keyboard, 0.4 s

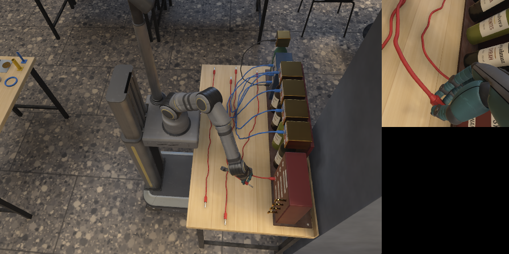R 191 1362 523, 0 94 -35, 64 27 72, 10, tips 12 27 105, 19 48 106, 3 50 105. Base. Camera 1476, -5 85 52, 100 5 0

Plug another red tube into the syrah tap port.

> d26 r10 w17 k3 q15 j4 x10 thumb 1 0 0
